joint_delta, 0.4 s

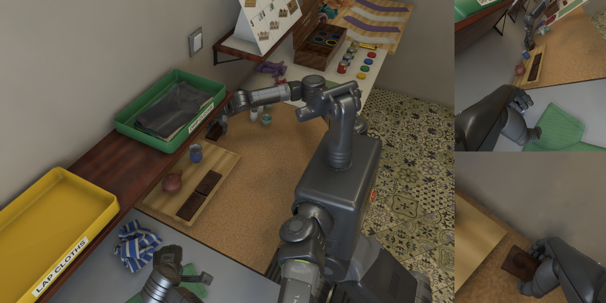R joints 87 52 -85 94 54 -58 50, 617 -267 16, 2 0 -100, 100 2 2, 60, tips 15 11 125, 21 85 125, 4 87 126, -12 86 122, -28 88 109. L joints 70 108 -63 117 132 -56 -57, 349 393 124, 6 -8 -99, -56 82 -10, 46, tips 15 -16 124, 21 -77 125, 4 -78 125, -13 -78 122, -28 -80 109. Torso joints 174. Base. Camera 13 690 1047, 35 -60 -72, -87 -49 0

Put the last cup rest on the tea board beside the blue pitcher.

R500500500500500500500491t500508499i500495500m500496499r500495500l500495500 L500500500500500500500501t500500500i500500500m500500500r500500500l500500500 B500500500
